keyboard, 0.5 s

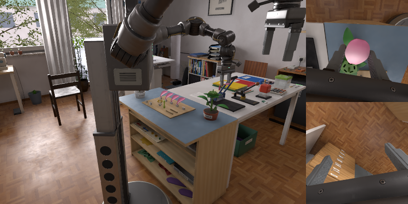R 368 91 593, 0 100 0, 5 0 100, 110. L 470 377 1228, 4 100 -7, -91 0 -42, 46. Base. Camera 681, -1 38 93, 100 2 0

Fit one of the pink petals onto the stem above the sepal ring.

L> d1 f10 s1 x3
